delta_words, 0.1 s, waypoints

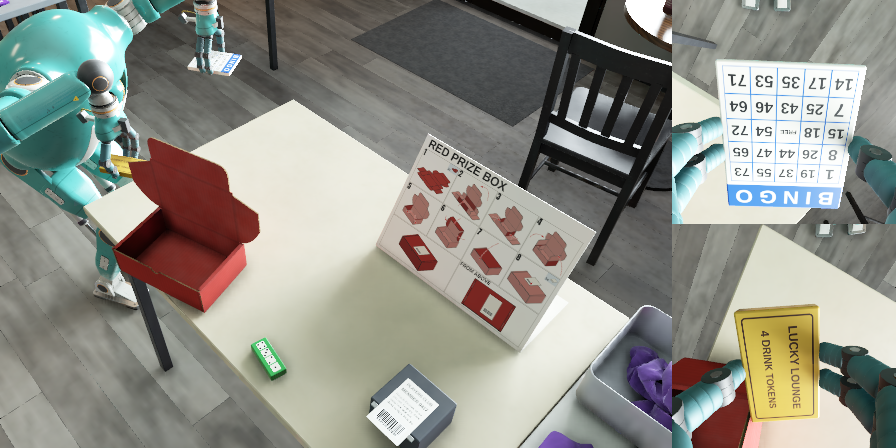R -494 951 1122, 1 100 -1, 28 1 96, 52, tips 0 -37 145, 12 32 146, -12 32 146. L -334 926 1548, 0 100 1, 25 -1 97, 94, tips 0 58 146, 12 -53 147, -12 -52 147. Base. Camera 1913, 1 72 70, 100 -2 0

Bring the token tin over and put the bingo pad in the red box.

R right 0 close 15t500529491i500476493m500476493 L up 1 tipaway 0 close 15t500467498i500526499m500527498 B495483506
